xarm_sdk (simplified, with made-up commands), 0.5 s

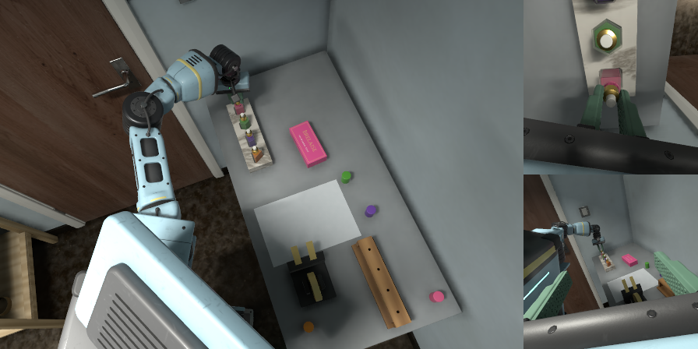R 379 -51 442, -15 99 -7, 99 15 -2, 110. L 82 811 97, -1 0 -100, -99 -13 1, 20. Base. Camera 365 127 1171, -14 36 -92, 99 11 -11
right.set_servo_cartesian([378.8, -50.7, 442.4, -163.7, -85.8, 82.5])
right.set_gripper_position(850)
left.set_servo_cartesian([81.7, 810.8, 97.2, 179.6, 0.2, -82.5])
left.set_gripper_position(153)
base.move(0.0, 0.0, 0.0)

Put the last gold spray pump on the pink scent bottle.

right.set_servo_cartesian([378.9, -50.3, 442.5, -163.6, -85.8, 82.3])
left.set_servo_cartesian([81.8, 811.1, 97.0, 179.9, -0.2, -110.5])
left.set_gripper_position(77)
base.move(-0.1, 0.1, 0.0)
